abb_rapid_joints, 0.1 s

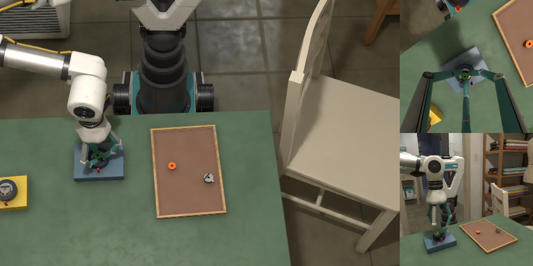R joints 122 55 -114 142 95 -77 52, 429 -171 57, 0 0 -100, 86 51 0, 17, tips 0 -18 199, 10 6 200, -14 7 200. Torso joints 252. Camera 1137 -8 1550, -46 6 -89, 3 100 5
MoveAbsJ [121.5,54.9,-114.1,141.8,95.2,-77.1,52.4], vmax, fine, tool0;
g_MoveTo 17.4;
Set_thumb [0.0,-17.8,199.3];
Set_index [10.5,5.7,199.7];
Set_middle [-13.8,7.2,199.7];
Set_torso [251.5];

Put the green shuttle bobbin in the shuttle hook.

MoveAbsJ [122.6,53.3,-112.5,141.2,97.8,-77.5,52.4], vmax, fine, tool0;
g_MoveTo 20.8;
Set_thumb [0.0,-19.7,199.3];
Set_index [12.4,6.7,199.7];
Set_middle [-15.1,7.7,199.7];
